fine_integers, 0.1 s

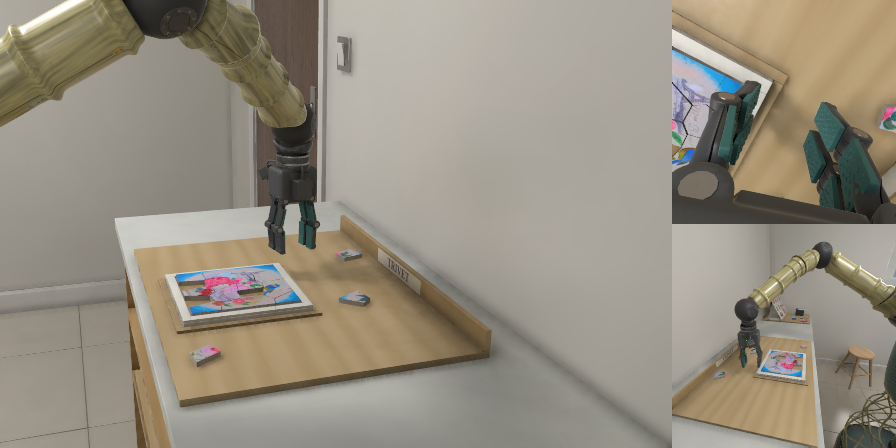R 788 13 879, -1 0 -100, 98 19 -1, 54. Camera 365 -1326 1342, 34 89 -29, 94 -35 2
78798,1338,87871,-19988,-24147,118,5369

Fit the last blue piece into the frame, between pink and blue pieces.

84840,3197,87344,-19164,-24870,10,5370
